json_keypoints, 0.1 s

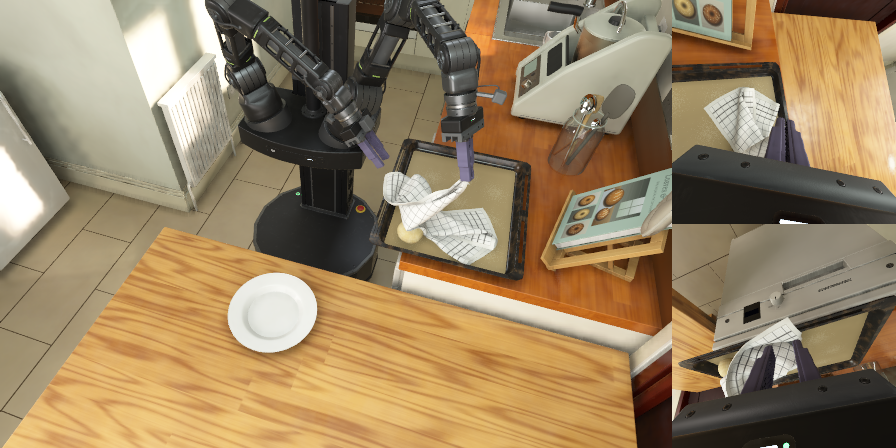R 265 320 217, 10 66 -75, -99 14 0, 28. L 437 553 382, 33 31 -89, 90 -37 21, 2. Camera 1251 499 1112, -61 -20 -77, -31 95 0
{"right": {"points": [252.7, 241.0, 306.2, 288.4, 316.6, 216.8, 240.6, 323.5, 216.6]}, "left": {"points": [396.8, 515.3, 488.9, 446.7, 548.8, 384.4, 426.9, 557.0, 379.9]}}

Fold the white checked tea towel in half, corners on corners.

{"right": {"points": [252.3, 241.0, 306.3, 286.6, 317.3, 217.3, 241.7, 323.8, 217.1]}, "left": {"points": [396.9, 515.5, 489.3, 447.7, 548.4, 385.0, 425.8, 557.5, 380.0]}}
